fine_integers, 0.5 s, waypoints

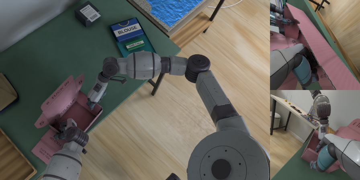R 723 -23 58, -2 15 -99, -12 98 15, 19, tips 22 33 153, 22 90 155, 9 54 90. L 755 223 15, 49 58 -65, -45 81 39, 0, tips 22 -39 135, 29 -61 132, 9 -56 79. Base. Camera 312 320 1509, 20 -35 -91, -71 -70 11
72342,-2329,5763,1976,-31146,-2311,1923,2203,3255,15253,2200,8998,15453,866,5438,9010,75533,22293,1474,-4024,23526,7108,0,2247,-3852,13516,2863,-6136,13244,853,-5592,7879,0,0,0

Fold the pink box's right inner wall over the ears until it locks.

72530,-2045,5595,1885,-31093,-2714,1384,2199,3518,15177,2239,8408,15316,861,5431,8874,75584,22779,104,-3998,23435,7487,0,2544,-5456,12817,2964,-5542,12949,851,-5581,7902,-12,2,4
